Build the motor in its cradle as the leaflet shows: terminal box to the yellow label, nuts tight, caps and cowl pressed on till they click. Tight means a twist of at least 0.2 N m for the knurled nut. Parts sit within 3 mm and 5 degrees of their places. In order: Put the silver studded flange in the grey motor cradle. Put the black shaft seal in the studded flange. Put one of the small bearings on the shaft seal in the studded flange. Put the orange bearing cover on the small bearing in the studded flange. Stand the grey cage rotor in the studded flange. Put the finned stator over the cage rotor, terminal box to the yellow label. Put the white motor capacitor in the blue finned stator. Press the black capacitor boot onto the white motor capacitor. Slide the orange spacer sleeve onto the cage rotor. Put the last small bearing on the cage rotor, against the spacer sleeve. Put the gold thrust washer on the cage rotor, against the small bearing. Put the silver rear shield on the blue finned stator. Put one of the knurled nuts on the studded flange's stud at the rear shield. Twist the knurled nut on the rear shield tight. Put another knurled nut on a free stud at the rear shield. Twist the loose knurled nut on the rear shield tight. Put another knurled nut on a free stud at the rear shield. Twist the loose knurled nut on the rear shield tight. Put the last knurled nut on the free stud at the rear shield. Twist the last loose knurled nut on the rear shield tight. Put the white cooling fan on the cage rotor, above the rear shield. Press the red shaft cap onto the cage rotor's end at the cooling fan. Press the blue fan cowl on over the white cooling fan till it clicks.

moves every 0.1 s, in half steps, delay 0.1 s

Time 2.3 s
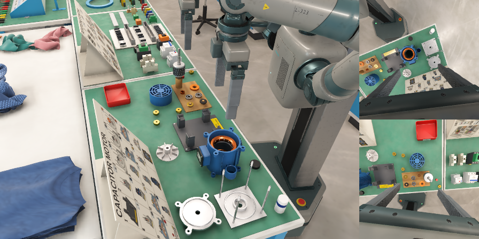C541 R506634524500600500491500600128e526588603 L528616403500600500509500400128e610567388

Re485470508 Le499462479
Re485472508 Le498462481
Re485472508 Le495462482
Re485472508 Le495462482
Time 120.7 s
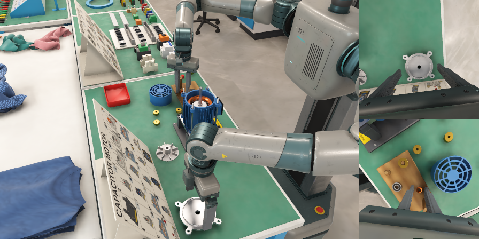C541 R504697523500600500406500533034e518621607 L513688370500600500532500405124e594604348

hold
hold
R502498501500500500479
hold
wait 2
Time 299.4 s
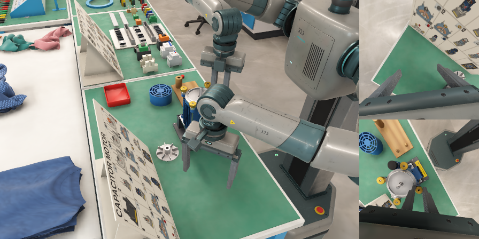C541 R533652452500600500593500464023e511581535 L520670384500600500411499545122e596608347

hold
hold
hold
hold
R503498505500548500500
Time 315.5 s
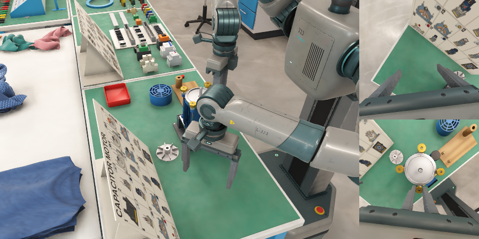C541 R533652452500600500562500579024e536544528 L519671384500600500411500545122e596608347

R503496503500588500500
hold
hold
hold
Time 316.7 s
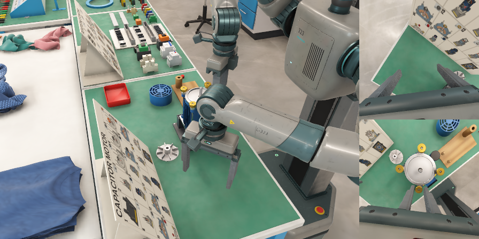C541 R533652453500600500542500591032e534547529 L519671384500600500411500545122e596608347

R501498503500336500500
R501498503500334500500e446570516
R501498504500334500500
R501500503500334500500e456566511
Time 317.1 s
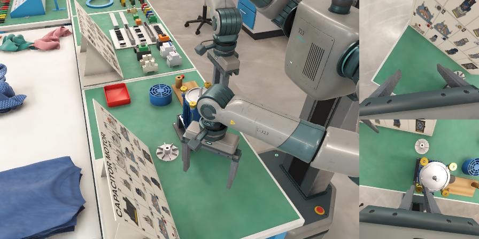C541 R533652452500600500456500590032e524557533 L519671384500600500411499545122e596608347

R501500503500334500500
R501500503500334500500e465562505
R501498503500334500500
R501498503500334500500e472556503
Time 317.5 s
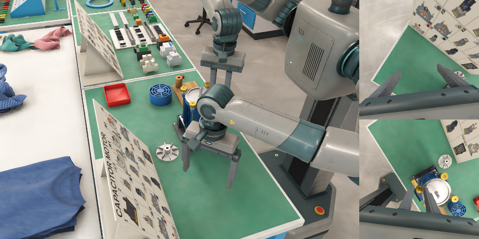C541 R533652452500600500402500522032e518567534 L519671384500600500411500545122e596608347

R501498503500334500500
R501498503500334500500e477554499
R501500503500336500500
R501500503500340500500e480552497
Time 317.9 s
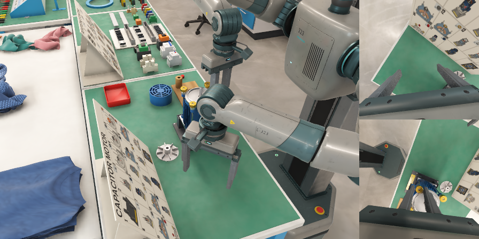C541 R533652452500600500422500437032e514576535 L519671384500600500411500545122e596608347

R501498503500342500500
R501498503500342500500e484546497
R501498503500344500500e489536496
R501498503500348500500e492524497
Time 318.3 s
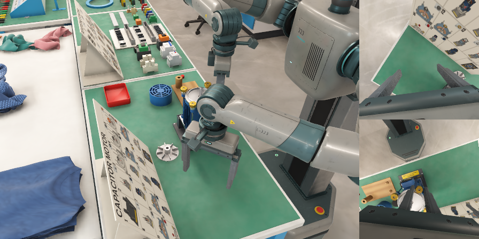C541 R533652452500600500497500400032e511583534 L519671384500600500411500545122e596608347

R501498503500350500500
R501498503498348499500e492530497
R501500503498346499500
R501500503500344500500
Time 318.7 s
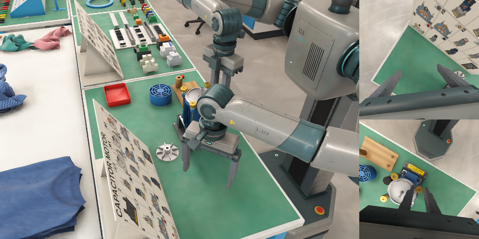C541 R533652452500600500571500429032e510587534 L519671384500600500411500545122e596608347

R501498503500360500500e492536491
R501498503500404500500
R501498503500448500500
hold
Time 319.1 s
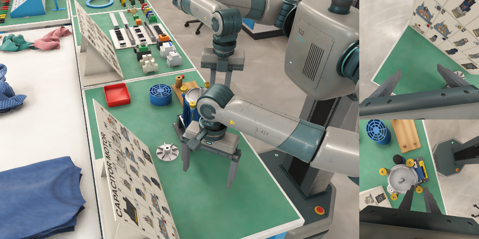C541 R533652452500600500600500490032e509592533 L519671384500600500411500545122e596608347

hold
hold
hold
R503498503500548500488
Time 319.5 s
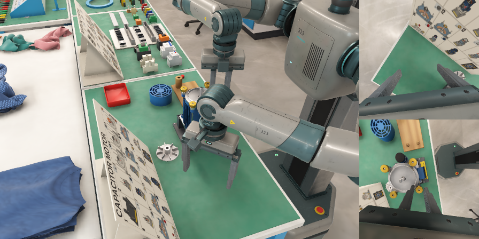C541 R533652452500600500600500496032e508593533 L519671384500600500411500545122e596608347

R503498503500594500500e505478504
R503498503500634500500
R501498503500650500500
R501498503499656502500e509464505
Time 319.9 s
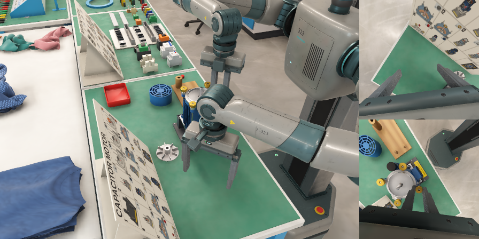C541 R533652452500600500587500450024e509590534 L519671384500600500411500545122e596608347

R501498503499658502495
R501498503499658502500e511460504
R501498503500658500500e514458503
R501498504500660500500
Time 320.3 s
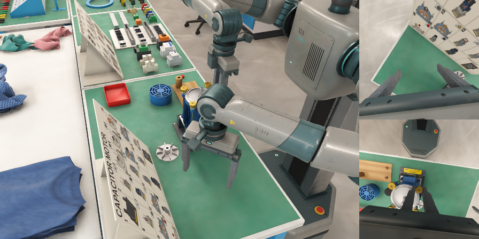C541 R533652452500600500520500402024e510585534 L519671384500600500411500545122e596608347

R501498504500662500500e516454501
R501498504500664500500
R501498504500666500500e522450497
R501498504500666500500
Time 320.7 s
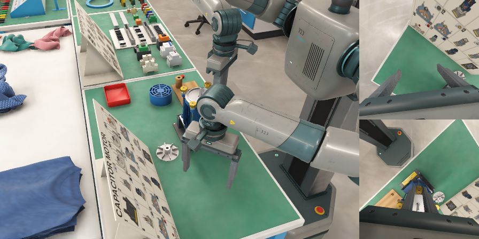C541 R533652452500600500438500422024e513577535 L519671384500600500411500545122e596608347

R501498504502666501500e527446494
R501498504502666501500
R503498505502668501500e533442490
R503498505500668500500
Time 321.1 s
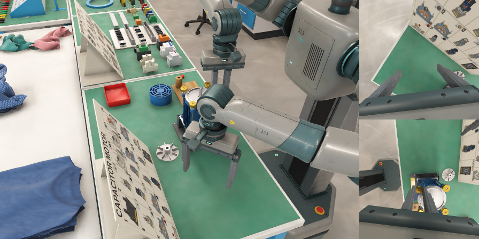C541 R533652452500600500400500499024e517569535 L519671384500600500411500545122e596608347

R503498505500666500500e538440487
R503496505500666500500
R503496505500666500500e547438480
R503496505500666500500e552438477
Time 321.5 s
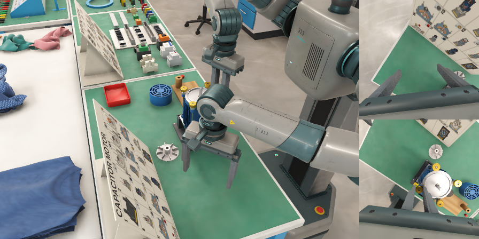C541 R533652452500600499437500578024e523559534 L519671384500600500411500545122e596608347

R503496505501666498500
R503496505501666498500e561438470
R503496503500666500500
R503496503502666501500
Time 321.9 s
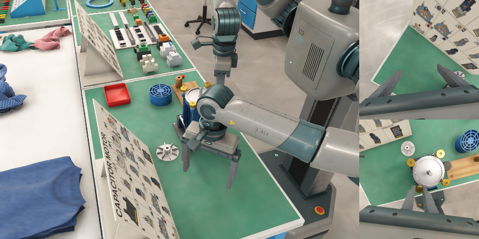C541 R533652452501600499522500598024e531550531 L519671384500600500411500545122e596608347

R503496503502666501500e577442454
R503496503502636501500
R503496503500588500500
hold
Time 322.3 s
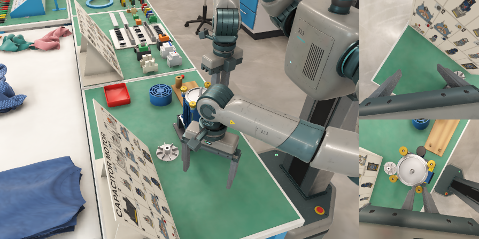C541 R533652452500600500587500550024e542540525 L519671384500600500411500545122e596608347

hold
hold
hold
R503496503500492500514
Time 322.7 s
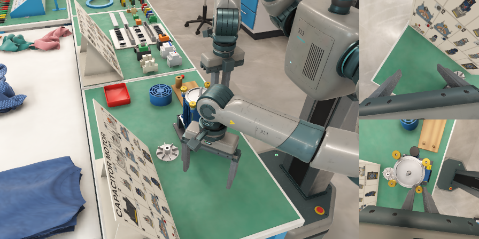C541 R533652452500600500592500540024e545538523 L519671384500600500411500545122e596608347

R503496503500450500508e451536520
R503496503500402500500
R499498504500364500500
R497500503500344500500e420572532
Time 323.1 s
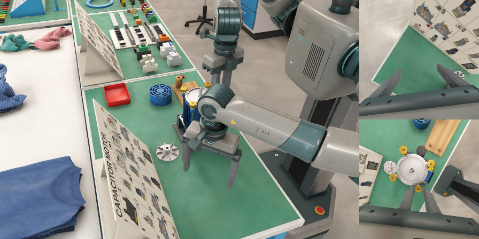C541 R533652452500600500576500565032e540541526 L520670384499600500411499545122e596608347

R499500502500338500500
R502498501500336500500e436570521
R501498503500334500500
R501498503500334500500e446570516
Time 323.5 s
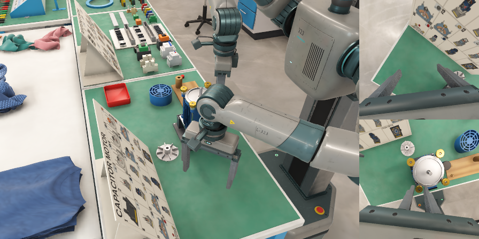C541 R533652452500600500500500600032e529552531 L519671384500600500411500545122e596608347

R499500504500334500500
R501500503500334500500e457566509
R501500503500334500500
R501498503500334500500e465562505
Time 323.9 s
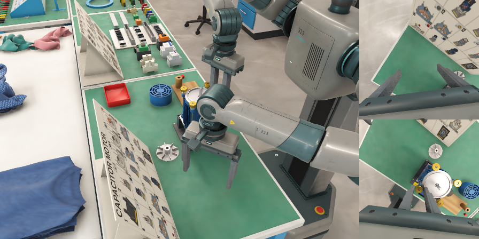C541 R533652452500600500421500562032e521562534 L519671384500600500411500545122e596608347

R501498503500334500500
R501498503500334500500e472556501
R501498503500334500500
R501498503500334500500e477552499
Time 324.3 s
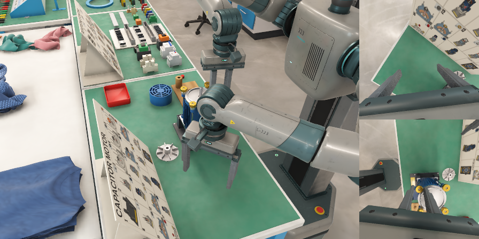C541 R533652452500600500403500477032e516572535 L519671384500600500411500545122e596608347

R501500503500336500500
R501500503500340500500e482550498
R501500503500342500500
R501498503500342500500e484548497
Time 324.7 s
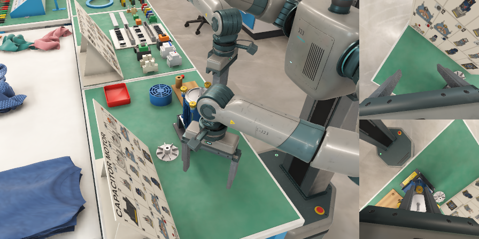C541 R533652452500600500456500410032e512580535 L519671384500600500411500545122e596608347

R501498503500344500500e489534496
R501498503500348500500e492524497
R503498503500350500500
R501498503500348500500e491534497
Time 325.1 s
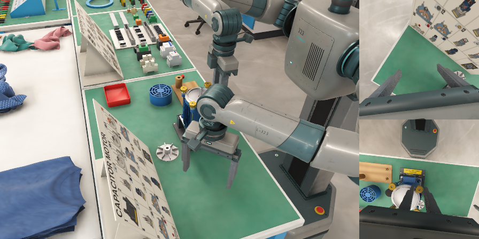C541 R533652452500600500537500407032e510585534 L519671384500600500411500545122e596608347

R501498503498346499500
R501500503500344500500e491536497
R501498503500360500500
R501498503500404500500
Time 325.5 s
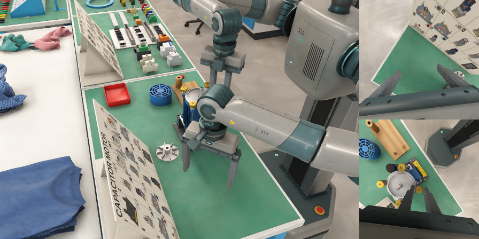C541 R533652452500600500593500464032e509590534 L519671384500600500411500545122e596608347

R501498503500448500500
hold
hold
hold
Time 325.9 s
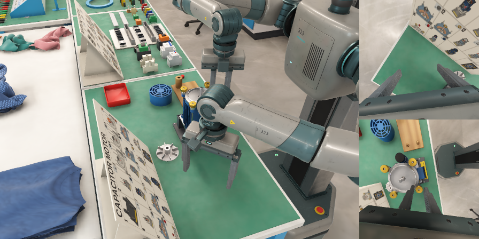C541 R533652452500600500600500495032e508593533 L519671384500600500411500545122e596608347

hold
R503498503500548500468
R503498503500596500500e504478506
R501498503500634500500
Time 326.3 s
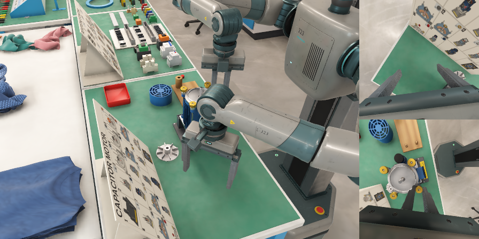C541 R533652452500600500599500485023e508593533 L519671384500600500411500545122e596608347

R501498503500650500500
R501498503500656500500e509466505
R501498503500658500500
R501498503499658502500e512460502
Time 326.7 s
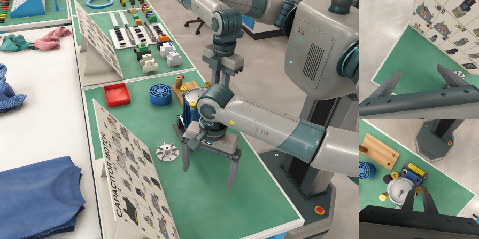C541 R533652452500600500559500419023e510588534 L519671384500600500411500545122e596608347

R501498503499658502500
R501498503499660502500e514458503
R501498504500662500500e516454501
R501498504500664500500
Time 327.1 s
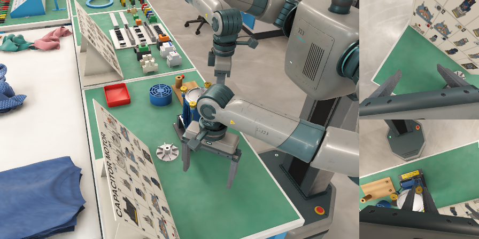C541 R533652452500600500477500403023e512581535 L519671384500600500411500545122e596608347

R501498504500666500500e522450499
R501498504500666500500
R501498504500666500500e527446494
R501498504502666501500
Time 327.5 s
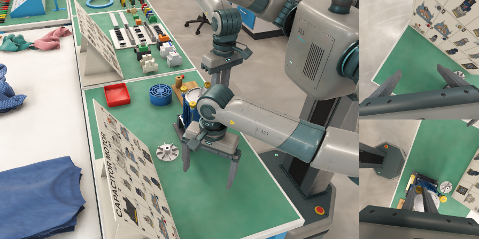C541 R533652452500600499410500456023e515573535 L519671384500600500411500545122e596608347

R501498504502666501500e533442490
R503498505502668501500
R501498503500668500500e540440488
R501496503500670500500
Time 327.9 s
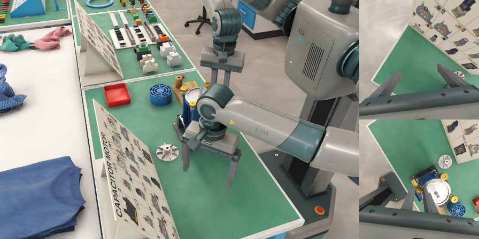C541 R533652452500600500409500542024e520564534 L519671384500600500411500545122e596608347

R501496503499668502500e546438484
R499496502499638502500
R499496502499590502500
hold
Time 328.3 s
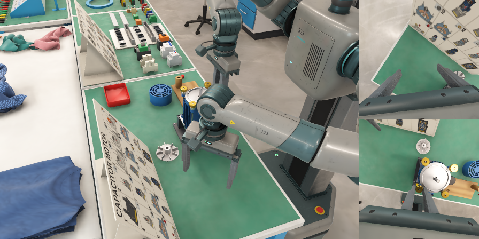C541 R533652452500600500469500595024e526555532 L519670384500600500411500545122e596608347

hold
hold
hold
R501496504500508500500
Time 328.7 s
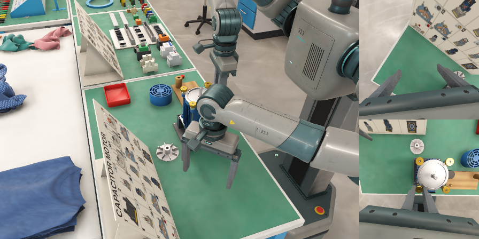C541 R533652452500600500481500598023e528553531 L519671384500600500411500545122e596608347

R501496504500538500500e515484492
R501496504500568500500
R503496505500566500500
hold
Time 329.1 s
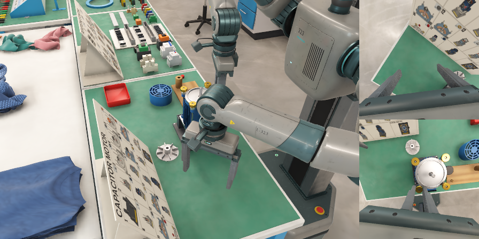C541 R533652452500600500501500600024e529551531 L519671384500600500411500545122e596608347

hold
hold
hold
hold
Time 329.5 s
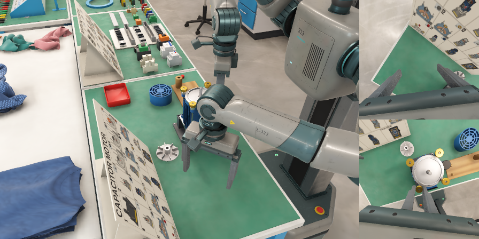C541 R533652452500600500514500599023e531549530 L519671384500600500411500545122e596608347

R501496504500502500514 L490500524500500500460
R501496504500502500513 L473502548500500500460
R501492504 L451508583500500500460
R501490504 L433510611500500500460
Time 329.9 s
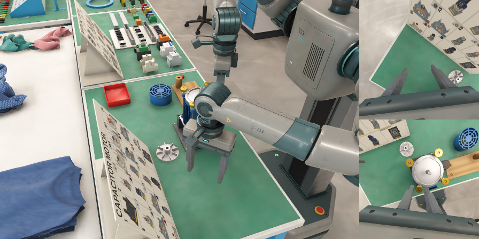C541 R533652453500600500515500599036e531549531 L517671387500600500411499545082e594608348

R499478510 L422514632500500500460e388502583
R497466522 L416516645e381502597
R488462555500496500500 L414520650e385506605
R478466590500494500500 L413526652e385512616
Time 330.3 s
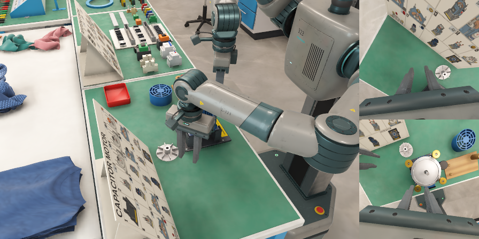C541 R532649454500600500515500599036e532548532 L505673407500600500411500545037e579608359

R466478628500488500500 L418540643
R459492655500484500500e482504648 L426550627
R456504669500480500500e483516663 L446558594
R454512675500478500500e490526669 L465556562
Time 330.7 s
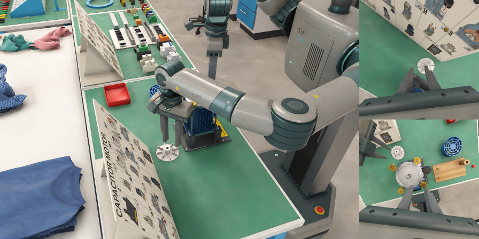C541 R527646473500600500509500600036e530546549 L492680428501600500411500545037e562611376

R456518675502476501500 L484540530
R457522673502476501500 L494524513
R457528673502474501500e496582676
R455534673502474501500e502598676
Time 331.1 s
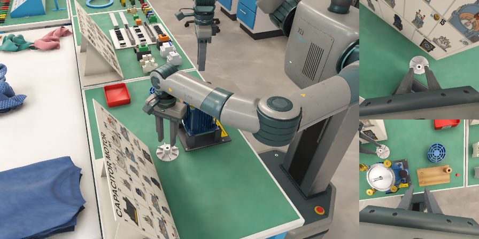C541 R519648500500600499496501600036e530551577 L489686434500600500411500545037e557615383

R455542673502474501500e508614671
R456550671502474501500e519624664
R456562664502476501500e528626651
R457576659504478501500e534636638
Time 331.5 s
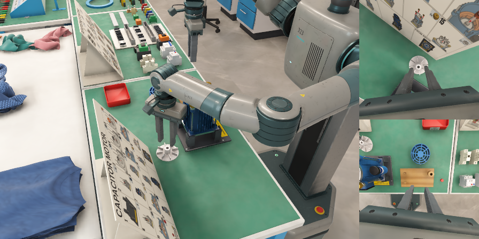C541 R512655527500600498482502598036e531567606 L489687434500600500411500545037e557615383

R461596647504480501500e537632618
R466612634504482501500e537630599
R472628609e528620573
R479634582502492501500e520596549
